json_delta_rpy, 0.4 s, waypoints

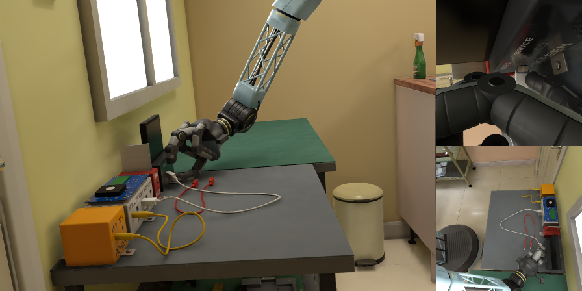R 860 -378 857, 81 50 -30, -26 -15 -95, 22, tips 0 -14 167, 30 -53 59, 0 31 178, -30 -54 58. Camera 1006 782 1126, -22 -96 -20, -97 24 -10

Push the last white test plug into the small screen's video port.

{"arm": {"position": {"x": 7.0, "y": 20.6, "z": -0.8}, "rotation": {"roll": -24.1, "pitch": 8.6, "yaw": -4.2}, "thumb": {"thumb_x": 0.0, "thumb_y": -1.0, "thumb_z": 0.6}, "index": {"index_x": 0.0, "index_y": 0.8, "index_z": -2.1}, "middle": {"middle_x": 0.0, "middle_y": 0.3, "middle_z": 0.1}, "ring": {"ring_x": 0.0, "ring_y": 1.0, "ring_z": -2.2}}}
